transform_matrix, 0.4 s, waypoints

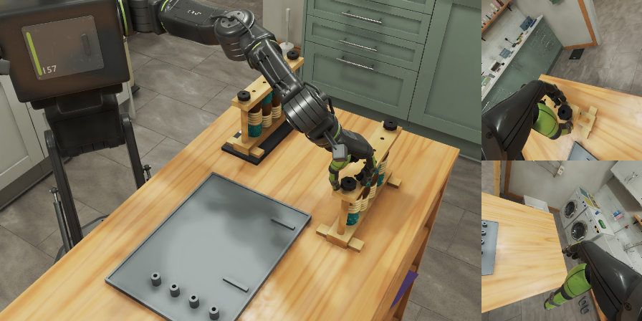R 579 -179 342, 0 0 -100, 100 0 0, 96, tips 15 -12 123, 21 106 124, 4 106 125, -13 107 122, -28 104 102. L 633 492 184, 1 0 -100, -1 -100 0, 43, tips 15 -18 124, 24 -76 125, 6 -76 125, -10 -40 66, -21 -39 59. Base. Camera 1302 27 938, -71 24 -66, 34 94 -2
right matrix: 0.000 1.000 -0.002 0.579 1.000 0.000 -0.001 -0.179 -0.001 -0.002 -1.000 0.342; gripper: 0.096; thumb: 0.015 -0.012 0.123; index: 0.021 0.106 0.124; middle: 0.004 0.106 0.125; ring: -0.013 0.107 0.122; little: -0.028 0.104 0.102
left matrix: 1.000 -0.007 0.006 0.633 -0.007 -1.000 -0.001 0.492 0.006 0.001 -1.000 0.184; gripper: 0.043; thumb: 0.015 -0.018 0.124; index: 0.024 -0.076 0.125; middle: 0.006 -0.076 0.125; ring: -0.010 -0.040 0.066; little: -0.021 -0.039 0.059
base: 0.000 0.000 0.000

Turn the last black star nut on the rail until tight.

right matrix: 0.000 1.000 -0.004 0.580 1.000 0.000 -0.001 -0.180 -0.001 -0.004 -1.000 0.341
left matrix: 1.000 0.001 0.004 0.633 0.001 -1.000 -0.002 0.491 0.004 0.002 -1.000 0.184; gripper: 0.033; thumb: 0.015 -0.023 0.124; index: 0.024 -0.071 0.125; middle: 0.006 -0.071 0.125; little: -0.021 -0.040 0.059
